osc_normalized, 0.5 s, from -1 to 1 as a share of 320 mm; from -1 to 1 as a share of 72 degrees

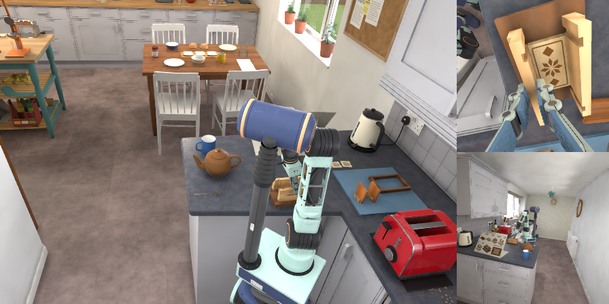R 358 160 996, 20 -20 -96, 69 73 -1, 13. Base. Camera -787 -167 2020, 69 42 -59, 56 -82 7

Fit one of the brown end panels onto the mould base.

[0.001, 0.001, 0.008, 0.000, -0.002, 0.000, 0.56, 0.000, 0.000, 0.000]
